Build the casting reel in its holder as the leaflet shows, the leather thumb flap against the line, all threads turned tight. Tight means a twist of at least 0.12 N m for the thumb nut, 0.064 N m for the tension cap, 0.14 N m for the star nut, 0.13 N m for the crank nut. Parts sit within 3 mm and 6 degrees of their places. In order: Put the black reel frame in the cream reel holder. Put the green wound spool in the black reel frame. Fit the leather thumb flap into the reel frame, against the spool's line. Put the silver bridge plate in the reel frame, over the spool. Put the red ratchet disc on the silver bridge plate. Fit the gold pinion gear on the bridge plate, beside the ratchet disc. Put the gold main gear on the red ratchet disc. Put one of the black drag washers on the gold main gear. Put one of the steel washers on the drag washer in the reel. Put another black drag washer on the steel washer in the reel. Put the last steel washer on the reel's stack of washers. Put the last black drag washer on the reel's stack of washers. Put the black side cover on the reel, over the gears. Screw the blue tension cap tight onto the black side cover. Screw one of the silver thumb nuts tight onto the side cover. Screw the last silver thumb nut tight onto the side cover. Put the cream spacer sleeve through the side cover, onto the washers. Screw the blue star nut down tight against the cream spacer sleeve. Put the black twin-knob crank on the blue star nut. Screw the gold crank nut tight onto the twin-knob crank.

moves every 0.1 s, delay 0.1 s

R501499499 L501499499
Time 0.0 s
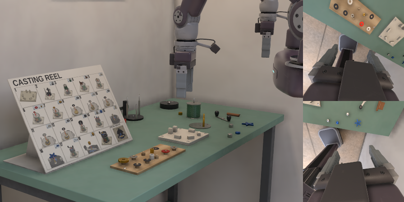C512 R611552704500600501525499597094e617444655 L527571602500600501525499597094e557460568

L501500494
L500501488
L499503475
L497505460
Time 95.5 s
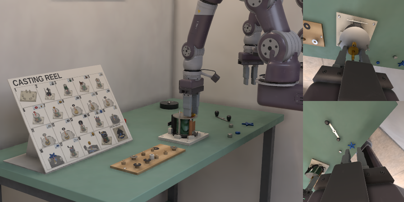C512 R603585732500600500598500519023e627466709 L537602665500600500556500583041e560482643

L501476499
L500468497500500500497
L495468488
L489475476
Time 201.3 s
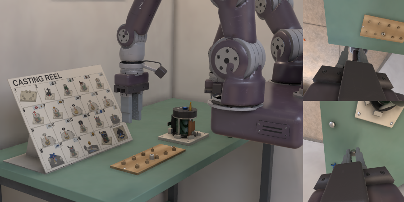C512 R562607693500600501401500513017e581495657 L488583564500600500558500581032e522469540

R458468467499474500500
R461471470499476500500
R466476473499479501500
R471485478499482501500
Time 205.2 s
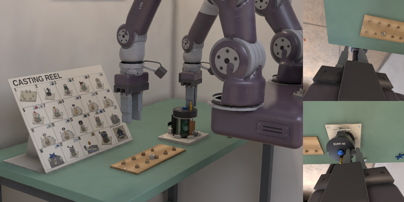C512 R538597676500600500552500585017e567486642 L488583564500600500558500581032e522469540

R500501499500561499500
R501501499500561500500
R501501500500562500500
R501501500500562499500
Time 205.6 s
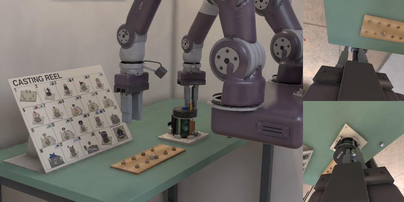C512 R538597675500600500599500515017e567486642 L488583564500600500558500581032e522469540

R501501500501562499500
R501501500501561499500
R501501500500561499500
R502501500500560500500
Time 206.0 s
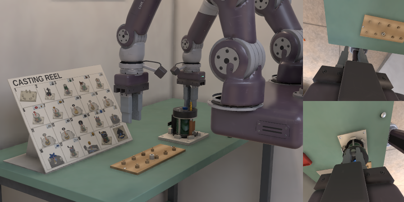C512 R537597675500600500574500433017e567486642 L488583564500600500558500581032e522469540

R502501500500560500500
R502501499500561499500
R502501499500561499500
R502500499500558499500
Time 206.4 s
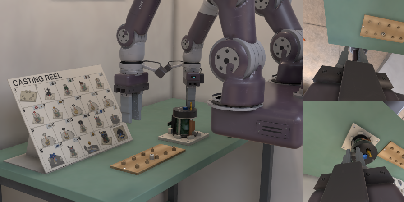C512 R537597676499600500497500400017e567486642 L488583564500600500558500581032e522469540

R502499499500537499500
R502498499500515499500
hold
hold
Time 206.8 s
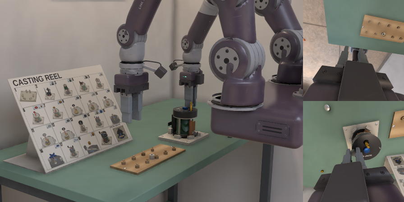C512 R537597676500600500446500416017e567486642 L488583564500600500558500581032e522469540

R501498499500500500510
R501498499500500500506
hold
hold
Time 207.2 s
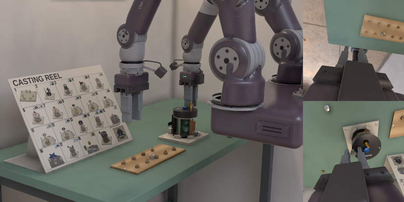C512 R538597676500600500445500416023e567486642 L488583564500600500558500581032e522469540

R500499499500496500500
R501499499500477500500
R501499499500456500500
R502499499500445500500
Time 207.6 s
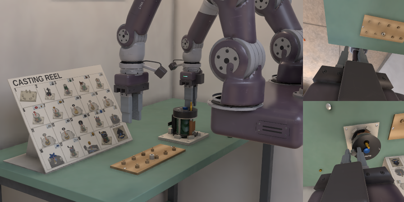C512 R538597676500600500456500410023e567486642 L488583564500600500558500581032e522469540

R501499499500443501500
R501499499500442501500
R501499499500443500500
R500499499500443500500
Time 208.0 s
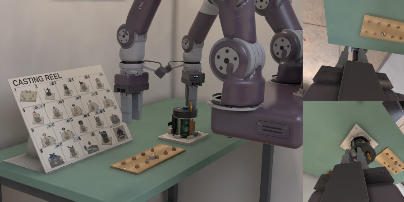C512 R538597676500600500535500407023e568486642 L488583564500600500558500581032e522469540

R500499500499443500500
R501499500499443501500
R501499499500443501500
R501499499500442501500
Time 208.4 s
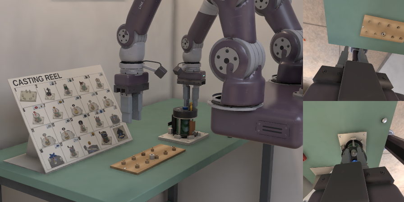C512 R538597676500600500593500462023e568486642 L488583564500600500558500581032e522469540

R500498499500442500500
R500498499500443500500
R500499499500443500500
R501499499500443500500
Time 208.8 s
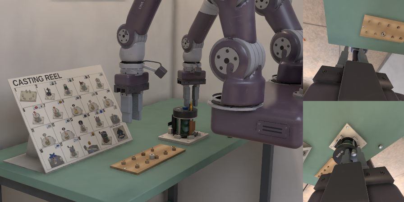C512 R538596676500600500590500543023e568486642 L488583564500600500558500581032e522469540

R501499499500444500500
R501499499500443501500
R501499499500443501500
R501499500500443500500
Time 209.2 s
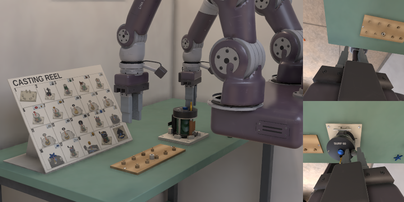C512 R538596676500600500529500596023e568486642 L488583564500600500558500581032e522469540

R501499500500442500500
R500499499500442500500
R500499499500443500500
R501499499500443501500
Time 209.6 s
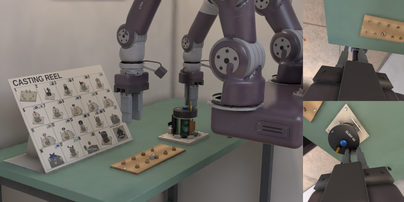C512 R538596676500600500449500586023e568486642 L488583564500600500558500581032e522469540

R501499499500444501500
R501498499500443501500
R500499499500445500500
R501499499500460500500
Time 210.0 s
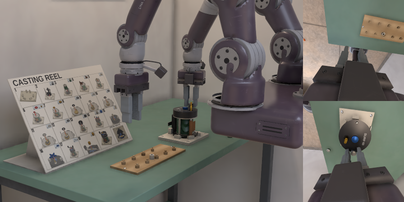C512 R538596676500600500402500521023e568486642 L488583564500600500558500581032e522469540

R501499499500476500500
R501499499500489500500
hold
hold
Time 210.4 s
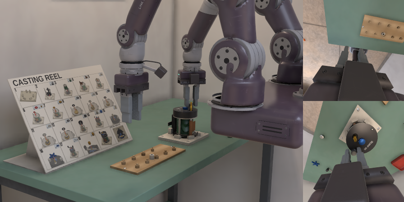C512 R538596676500600500402500480023e568486642 L488583564500600500558500581032e522469540

R500499499500501500489
hold
hold
hold
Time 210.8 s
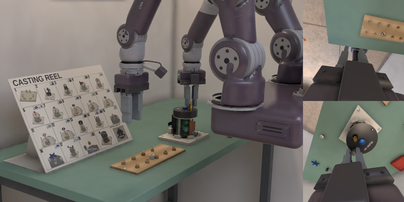C512 R538596676500600500402500480017e568486642 L488583564500600500558500581032e522469540

R501499500500500501493
R501499500500500501504
hold
hold
hold
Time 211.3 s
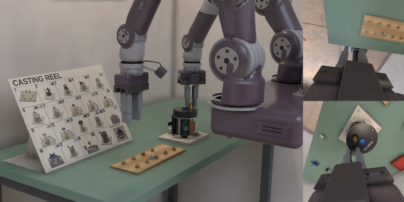C512 R538596676500600500402500480017e568486642 L488583564500600500558500581032e522469540

hold
R500499499500523500500
R500499499500546500500
R501499499501557499500
R501499499500557499500
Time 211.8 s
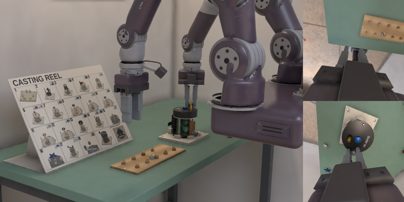C512 R538596676500600500402500521017e568486642 L488583564500600500558500581032e522469540

R501499499500557499500
R501499499500556500500
R501499499500558499500
R501499499500558499500
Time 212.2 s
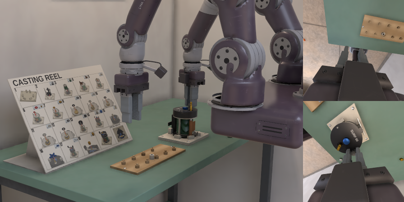C512 R538596676499600500449500586017e568486642 L488583564500600500558500581032e522469540

R500499499500557499500
R500499500500557500500
R500499500500557500500
R501499499500557500500
